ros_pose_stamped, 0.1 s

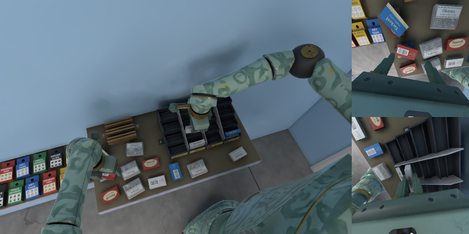R 450 8 125, 2 5 -100, 94 -35 1, 13. L 483 355 75, -2 -5 -100, -60 -80 5, 80. Base. Camera 183 276 869, 40 -28 -87, -53 -85 3
right_pose: {position: {x: 0.4505, y: 0.0080, z: 0.1245}, orientation: {x: -0.822, y: -0.569, z: -0.023, w: 0.013}}
right_gripper: {position: 0.0131}
left_pose: {position: {x: 0.4834, y: 0.3550, z: 0.0755}, orientation: {x: 0.948, y: -0.318, z: -0.001, w: 0.025}}
left_gripper: {position: 0.0796}
base: {forward: 0.0000, left: 0.0000, turn_left: 0.000}

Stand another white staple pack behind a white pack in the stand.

right_pose: {position: {x: 0.4523, y: 0.0010, z: 0.1148}, orientation: {x: -0.790, y: -0.613, z: 0.000, w: 0.005}}
right_gripper: {position: 0.0104}
left_pose: {position: {x: 0.4876, y: 0.3645, z: 0.0695}, orientation: {x: 0.933, y: -0.361, z: 0.001, w: 0.003}}
